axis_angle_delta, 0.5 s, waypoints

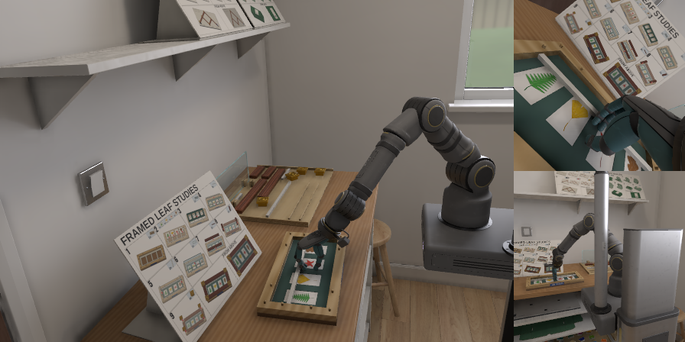R 474 303 30, 0 0 -100, 100 7 0, 18, tips 12 24 104, 18 55 105, 3 55 105. Base. Camera 252 1265 702, 32 -88 -36, -94 -32 -7

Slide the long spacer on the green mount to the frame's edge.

position: 3.4 0.2 0.0; gripper: 1.8; thumb: 0.0 -0.1 0.0; index: 0.0 0.0 0.1; middle: 0.1 0.0 0.0
base: 0.0 0.0 0.0
